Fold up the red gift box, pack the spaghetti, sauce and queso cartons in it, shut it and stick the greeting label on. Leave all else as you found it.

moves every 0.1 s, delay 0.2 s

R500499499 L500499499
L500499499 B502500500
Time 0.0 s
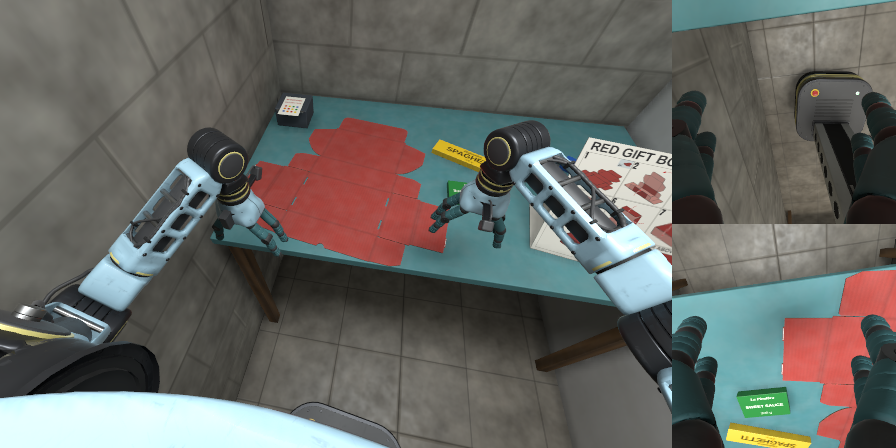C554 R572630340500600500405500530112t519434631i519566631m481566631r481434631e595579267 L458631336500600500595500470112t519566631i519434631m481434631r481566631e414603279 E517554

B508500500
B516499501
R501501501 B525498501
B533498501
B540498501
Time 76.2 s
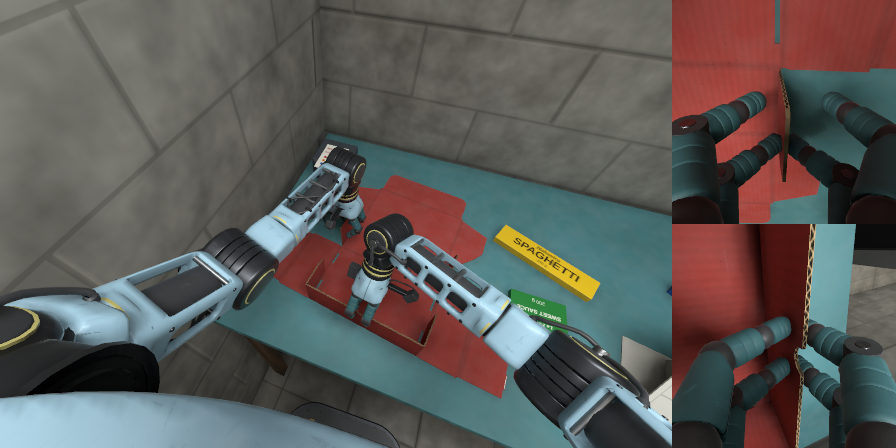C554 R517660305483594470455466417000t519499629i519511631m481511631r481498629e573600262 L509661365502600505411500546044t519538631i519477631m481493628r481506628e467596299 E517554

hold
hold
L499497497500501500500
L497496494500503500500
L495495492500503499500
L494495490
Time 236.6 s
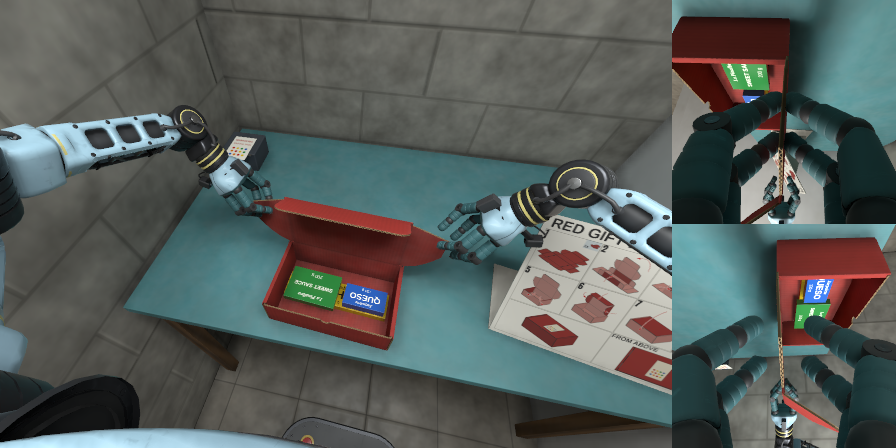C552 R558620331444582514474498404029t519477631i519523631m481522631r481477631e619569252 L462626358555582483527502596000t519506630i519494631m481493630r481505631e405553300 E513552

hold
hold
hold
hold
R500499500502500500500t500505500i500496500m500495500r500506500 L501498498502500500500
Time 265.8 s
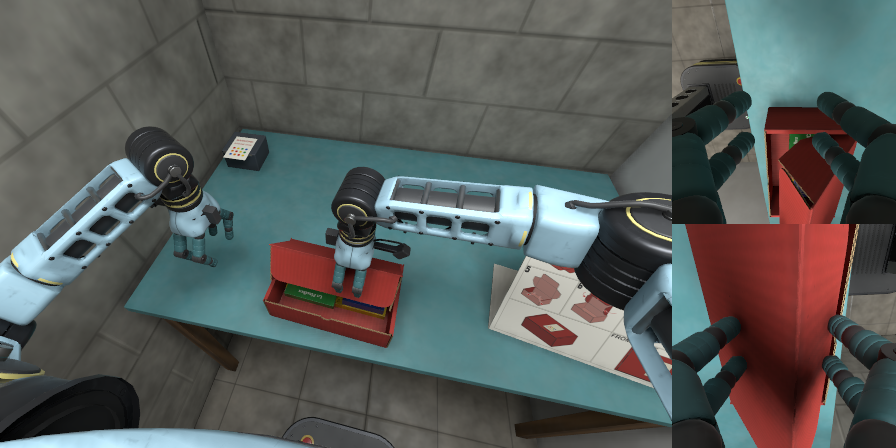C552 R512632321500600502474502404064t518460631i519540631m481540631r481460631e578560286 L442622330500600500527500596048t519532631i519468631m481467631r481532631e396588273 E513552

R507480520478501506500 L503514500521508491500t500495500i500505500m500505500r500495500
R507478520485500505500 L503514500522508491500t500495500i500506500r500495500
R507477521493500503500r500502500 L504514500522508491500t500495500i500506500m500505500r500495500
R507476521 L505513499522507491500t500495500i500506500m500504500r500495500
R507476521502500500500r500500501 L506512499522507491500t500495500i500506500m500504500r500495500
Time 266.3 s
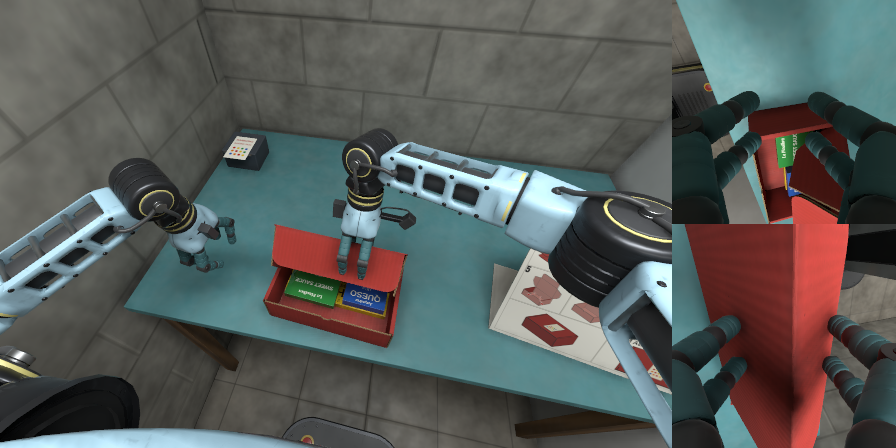C552 R514625327494597477474476407064t519460631i519540631m481540631r481460631e572561287 L443627331511597523534474591033t519524631i519475631m481474631r481525631e388584260 E513552

R506479520503500499500t499499500 L508512498522507491500t500495500i500506500m500504500r500495500
R506482519503500499500m500497501r500498500 L511511498522506491500t500495500i500506500m500504500r500495500e517519451
R506485518503500499500r500499500 L515510497522505490500t500495500i500506500m500504500r500495500e520519453
R506487517503500499500m500498501 L519508496522505489500t500495500i500506500m500504500r500495500e521516457
R505491511 L523507495521505489500t500495500i500506500m500504500r500495500
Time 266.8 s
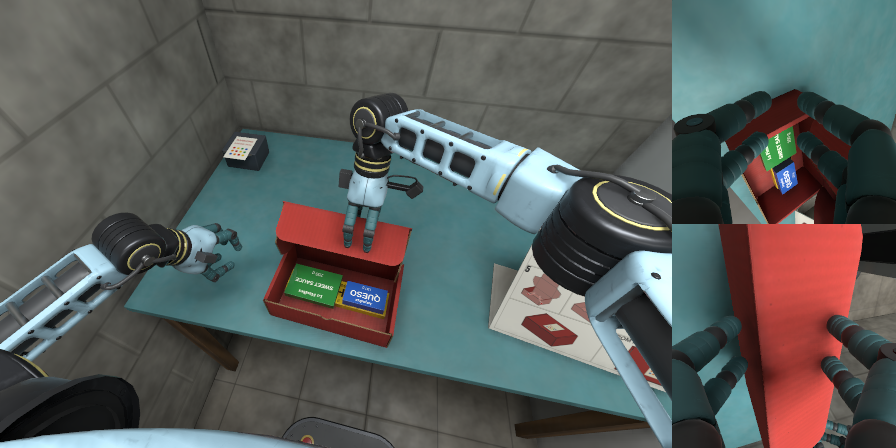C552 R516616337494597477474476406063t518460631i519540631m481539631r481461631e566556289 L446633332527583549537444574017t519517631i519484631m481480631r481518631e390589241 E513552

R503495505502500500500 L526506494521505489500t500495500i500506500m500504500r500495500
Rm500498500 L530506493521504488500t500495500i500506500m500504500r500495500
R501500500 L533506493521502488500t500495500i500505500m500504500r500495500
Ri500499500m500498500 L538505492521499487500t500495500m500504500r500495500e535519474
L543504491521496488500m500504500r500495500e550526471
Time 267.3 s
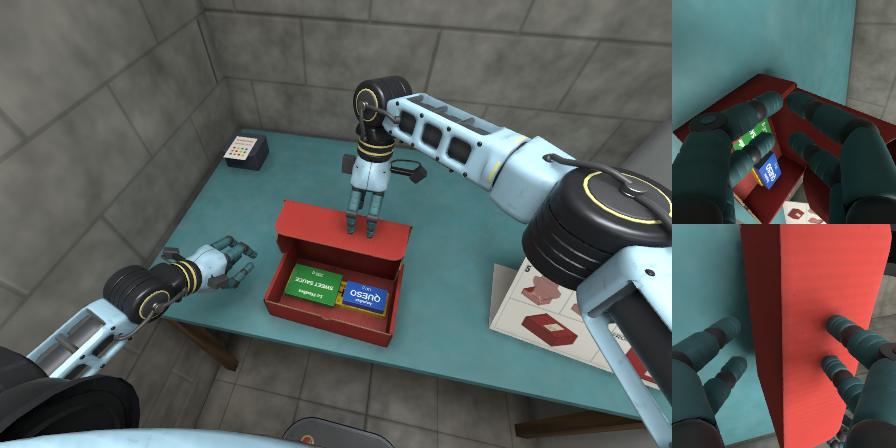C552 R517613341494598479474479406063t518460631i519539631m481540631r481460631e563554289 L457635331543556570529417548000t519508631i519493631m481486631r481510631e400595223 E513552

L550503492520492489500m500504500r500496500e571531467
L554502496518489491500i500503499m500504500e584530472
Rm500498499 L552500514513490493500m500504500e586531491
L546498530509493495500m500505500e576528511
Rm500499499 L531497530t500498499i500504498m500501499r500498499
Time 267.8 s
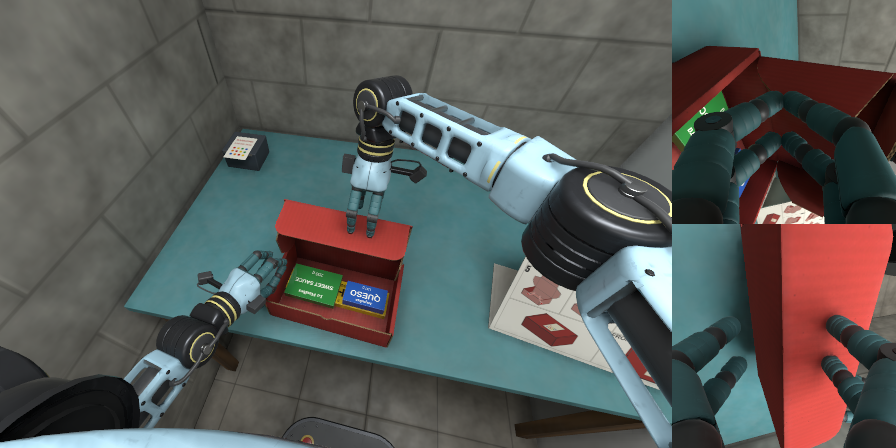C552 R517613341494598479474479406063t518460631i519539631m481540631r481460631e563554289 L473636329544529585514404526000t519506632i519493632m481491631r481505631e421604213 E513552

Ri500500499 Lt500495498i500508497m500504498r500494498
Ri500499500 L505499505r500494497
Ri500498500m500500501 Li500508497m500505498r500494497
hold
hold
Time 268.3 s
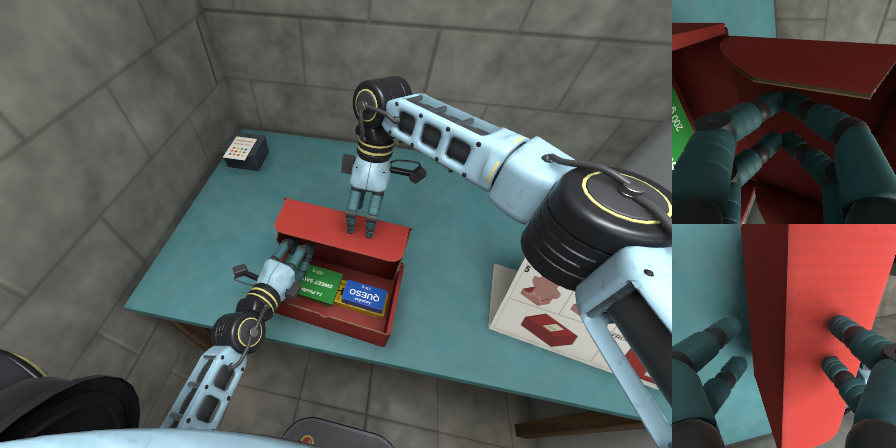C552 R517613341494598479474478406064t518460631i519541631m481540630r481460631e562554289 L484636338539521590508402519000t519505632i519493632m481492631r481505631e440612216 E513552

Lt500496498r500495498
Ri500498500 Li500507497
Rm500498500
R501500500502500499500 Lm500504498
R502499503503500499500i500497500m500497500 Lt500497498
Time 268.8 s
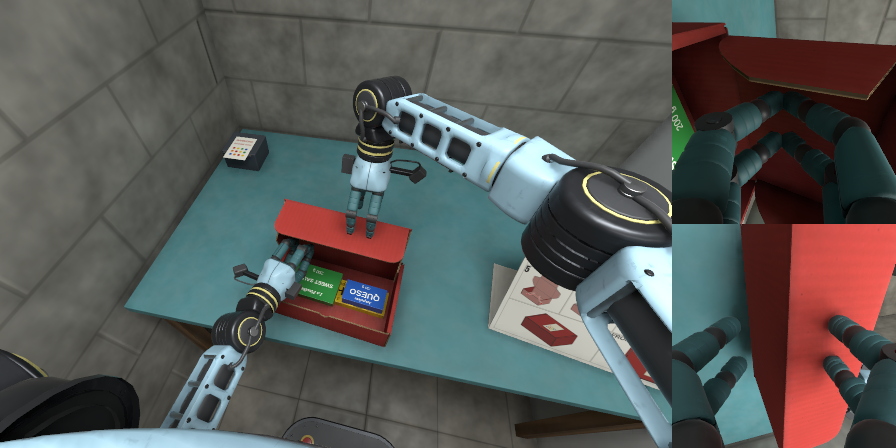C552 R517613341494598479474479406064t518460631i519541631m481541631r481460631e563554289 L484636338539521590508402519000t519505631i519493632m481492631r481505631e440612216 E513552

R503499505504500499500 Li500506497
R503499507504500499500
R503499507504500499500
R503498507504500498500i500497501
R503498505504500499500m500496500
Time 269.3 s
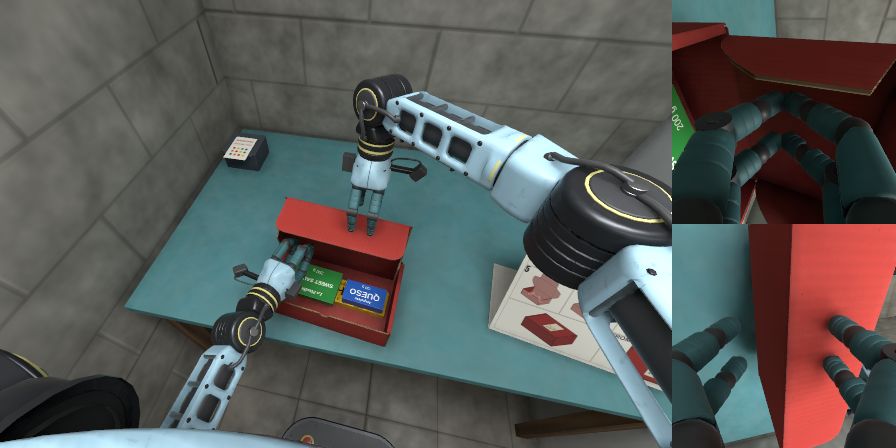C552 R518613343495598483474482405064t518460631i519541631m481541631r481460631e563554289 L484636338539521590508402519000t519506631i519494632m481492631r481504631e440612217 E513552

R502499503 Lt500497498i500505497
hold
Ri500496500 Lr500496498
Lm500504498
Lt500498499
Ri500496500 L499500500i500504498
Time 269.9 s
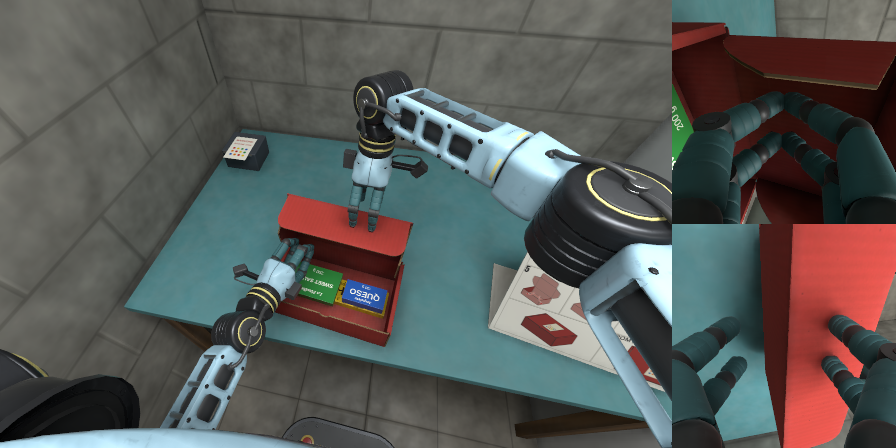C552 R518612345496599486474486405064t518460631i519541631m481540631r481460631e563553289 L484636338539521589508402519000t519506630i519494631m481492631r481505631e440612217 E513552

L496502503500501500500
Ri500495500 L492503507500502500500m500503499
L486503508
Ri500495499 L481502507500502500500
L480500505
Rm500499499 L482499504
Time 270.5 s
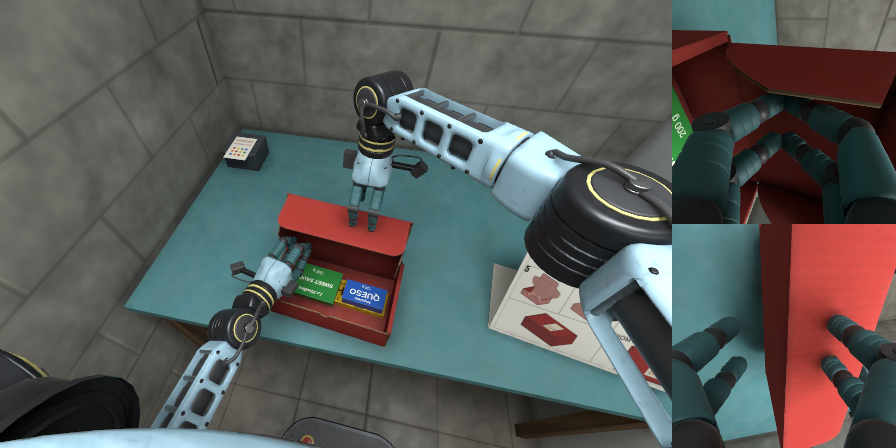C552 R518612345496599486474486405064t518460631i519540631m481539631r481460631e563553289 L482637340541521589509402519000t519506630i519494631m481491631r481504631e436613219 E513552

Ri500497500 L484499505
L486499505t500498499
Ri500498500 L491499504
Rm500501501 Lm500503498
hold
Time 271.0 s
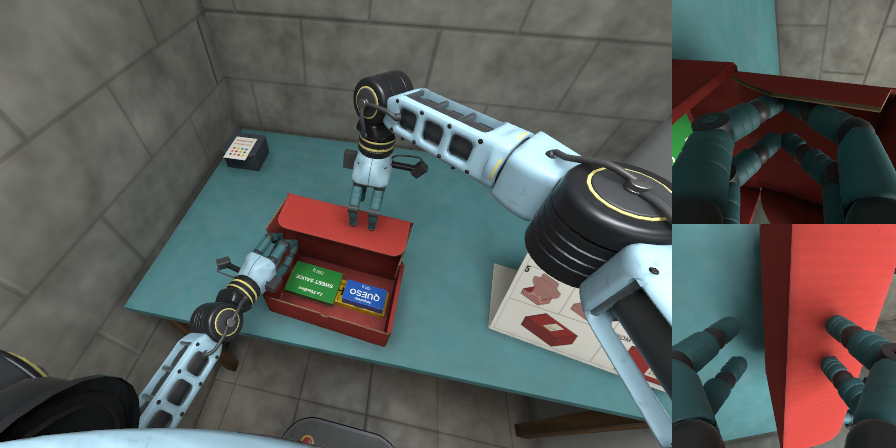C552 R518612345496599486474486405062t518460631i519539631m481538630r481460631e563553289 L475637342542521588509402519000t519506630i519494631m481491631r481504631e427612222 E513552

Rm500501501
Ri500498500 Lr500497498
Ri500498501
hold
Ri500498501 Li500503498
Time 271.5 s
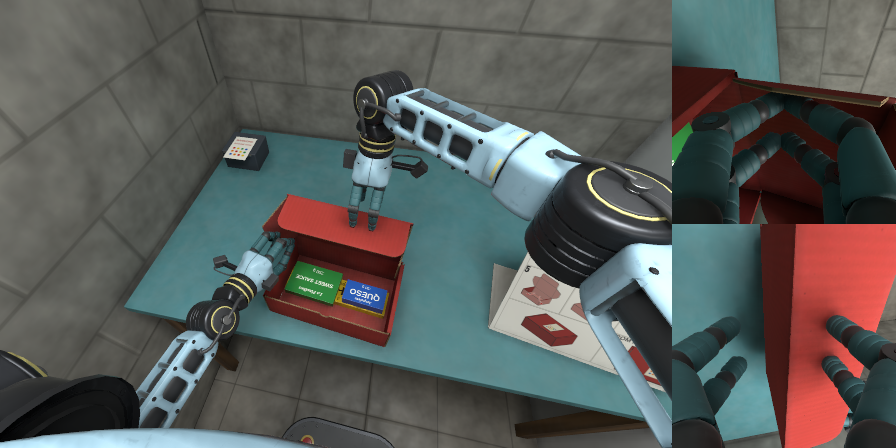C552 R518612345496599486474486405063t518460631i519539631m481540631r481460631e563553289 L473637343542521588509402519000t519506630i519494631m481491630r481504630e426612223 E513552

hold
Lt500499499
L501500499
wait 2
Ri500497500 L503500499
L511500496
Ri500497499 L520500493t500502501i500498501m500500501r500502501
Rm500499499 L527500490m500501501
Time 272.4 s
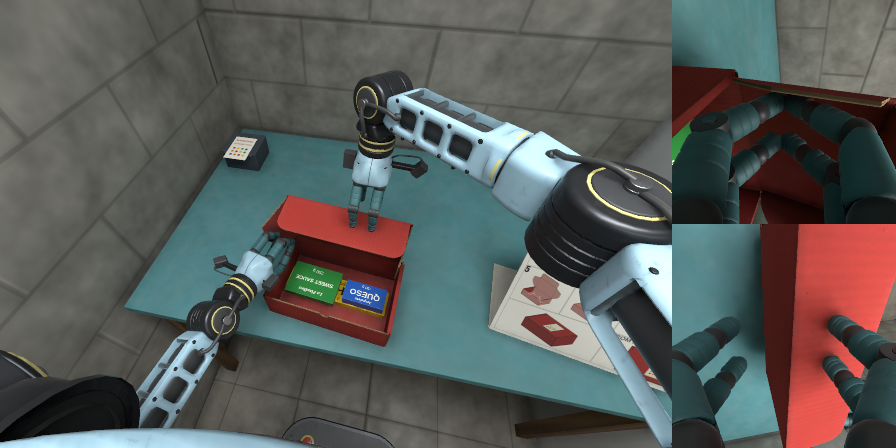C552 R518612345496599486474486405064t518460631i519540632m481541631r481460631e563553289 L474637343542521588509402519000t519507630i519493630m481491630r481504630e427612223 E513552

L528500489t500501501i500499501r500501501
L521499492t500499500i500501500m500503500
Lt500499500i500499500m500502500
Rm500499500 L504499498t500494496i500512494m500512494r500486493
Lt500485491i500524485m500524485r500474483
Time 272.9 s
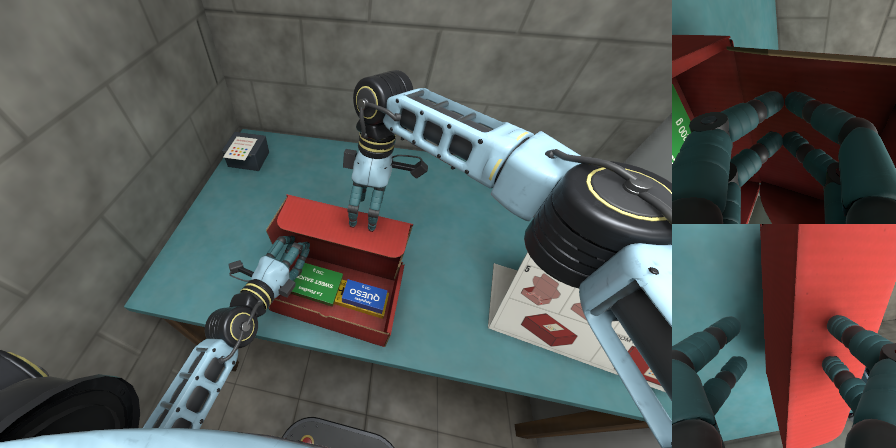C552 R518612345496599486474486405064t518460631i519540631m481540630r481460631e563553289 L483637340542521588509402519000t519508631i519492631m481492631r481507632e436613219 E513552

Ri500497501m500499501 Lt500480487i500531477m500532476r500467475
Lt500487492i500522485m500524484r500475483
L509500498500504500500t500494497i500513493m500514492r500485491
L525500495500510500500t500501500i500503498m500504497r500494497
L541500492500517500500t500503501i500498500m500500499r500499499
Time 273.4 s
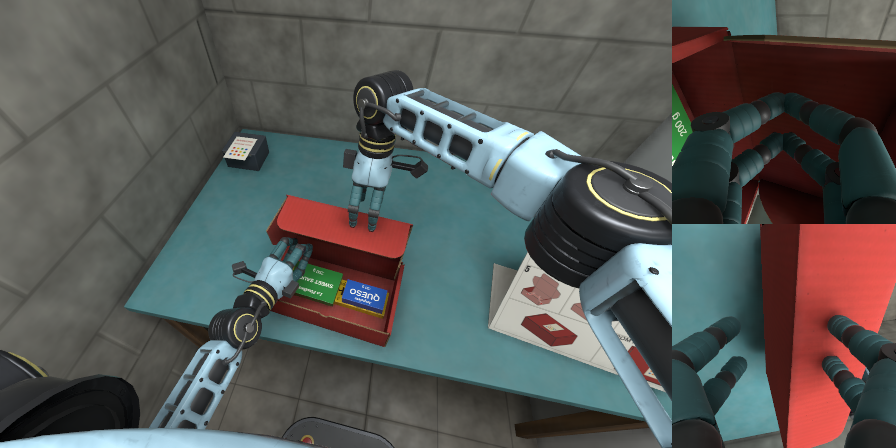C552 R518612345496599486474486405064t518460631i519540631m481540631r481460631e563553289 L483637339542521588509402519000t519506628i519495629m481494630r481504630e436613219 E513552

L549500490500521500500m500500499r500499499
L551499489500523500500
L551499489500523500500t500492497i500513494m500513493r500487492
L552500488500523500500t500483491i500525484m500525483r500475482e473502551
Ri500496500 L552500489500523500500t500480488i500528479m500529478r500471477e477500557
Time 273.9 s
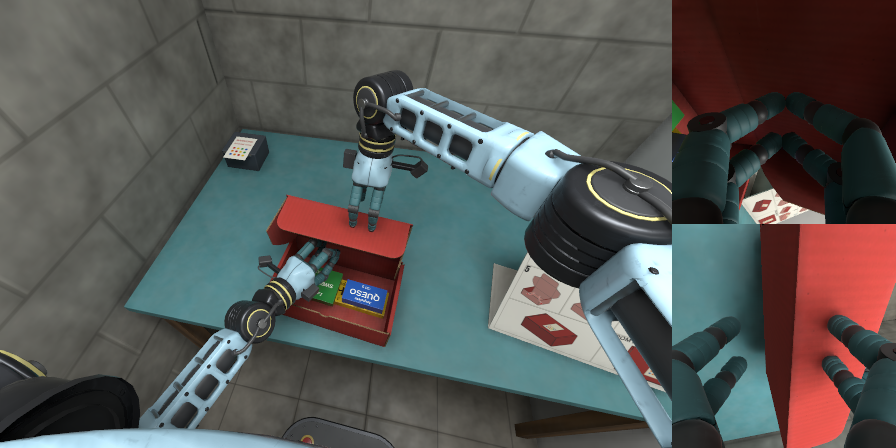C552 R518612345496599486474486405064t518460631i519540631m481540631r481460631e563553289 L501637336562521576513402516000t519509629i519494629m481492630r481505630e429614228 E513552

L552500489500523500500t500487492i500520486m500521486r500479485e480497563
L552500489500523500500t500494497i500511494m500512494r500489493e485492569
Rm500498500 L545500490500519501500t500501500i500501499m500502499r500498498
L534501490499512501500t500503501i500496501m500497500r500502500
L524500490499506501500t500503501m500497500r500502500
